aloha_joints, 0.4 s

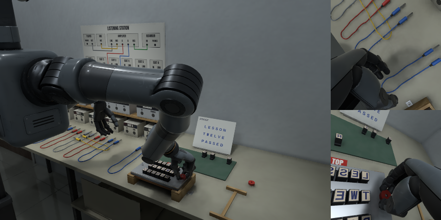R joints 49 88 -102 125 6 -54 121, 451 -323 70, 0 1 -100, 90 -43 0, 15, tips 12 30 123, 25 59 124, 6 64 125, -14 43 57. L joints 14 25 -32 128 39 -114 152, 443 70 176, 9 -71 -70, 8 -70 71, 46, tips 17 -16 124, 26 -79 125, 6 -78 124, -15 -79 121. Torso joints 724. Base. Camera -226 -776 607, 75 59 -31, 61 -79 -1
[0.249, 0.441, -0.551, 2.234, 0.679, -1.991, 2.651, 0.48, 0.017, -0.016, 0.124, 0.026, -0.079, 0.125, 0.006, -0.078, 0.124, -0.015, -0.079, 0.121, 0.847, 1.529, -1.774, 2.179, 0.098, -0.941, 2.118, 0.16, 0.012, 0.030, 0.123, 0.025, 0.059, 0.124, 0.006, 0.064, 0.125, -0.014, 0.043, 0.057, 0.724, 0.000, 0.000, 0.000]

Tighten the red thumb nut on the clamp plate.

[0.249, 0.441, -0.554, 2.233, 0.677, -1.990, 2.652, 0.49, 0.017, -0.015, 0.124, 0.026, -0.079, 0.125, 0.006, -0.078, 0.124, -0.016, -0.078, 0.121, 0.857, 1.489, -1.761, 2.187, 0.195, -1.083, 2.205, 0.00, 0.024, 0.059, 0.112, 0.024, 0.050, 0.120, 0.006, 0.048, 0.118, -0.013, 0.042, 0.057, 0.725, 0.000, 0.000, 0.001]
